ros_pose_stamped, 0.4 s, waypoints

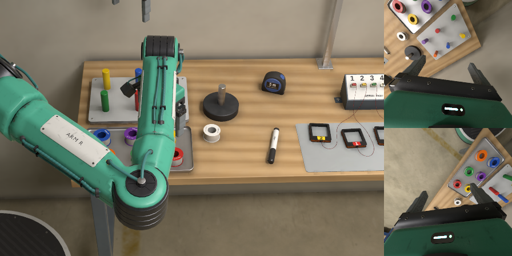R 403 -419 262, 0 0 -100, 0 100 0, 110. L 612 -98 327, 0 0 -100, 0 100 0, 110. Camera -392 -1207 1354, 53 46 -71, 67 -74 2
right_pose: {position: {x: 0.4028, y: -0.4195, z: 0.2618}, orientation: {x: 0.001, y: -1.000, z: 0.000, w: 0.000}}
right_gripper: {position: 0.1100}
left_pose: {position: {x: 0.6121, y: -0.0976, z: 0.3270}, orientation: {x: 0.000, y: -1.000, z: -0.001, w: 0.000}}
left_gripper: {position: 0.1100}

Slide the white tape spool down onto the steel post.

right_pose: {position: {x: 0.4148, y: -0.4174, z: 0.2558}, orientation: {x: 0.001, y: -1.000, z: 0.000, w: 0.000}}
right_gripper: {position: 0.0820}
